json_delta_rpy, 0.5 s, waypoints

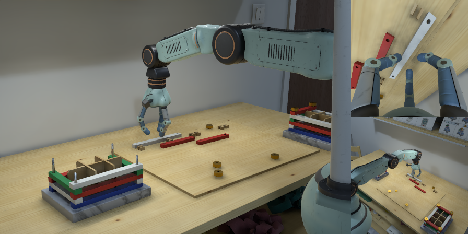R 706 -22 46, 1 0 -100, 100 -3 1, 40, tips 0 -28 146, 24 15 147, -24 14 147. Base. Camera -402 884 514, 71 -64 -28, -66 -75 1

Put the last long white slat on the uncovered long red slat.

{"arm": {"position": {"x": -2.1, "y": 0.1, "z": -25.9}, "rotation": {"roll": -0.2, "pitch": -0.4, "yaw": -0.8}, "thumb": {"thumb_x": 0.0, "thumb_y": 0.2, "thumb_z": 0.0}, "index": {"index_x": -0.1, "index_y": 0.0, "index_z": -0.1}, "middle": {"middle_x": -0.6, "middle_y": 0.6, "middle_z": 0.3}}, "base": {"forward": 0.0, "left": 0.1, "turn_left": 0.0}}
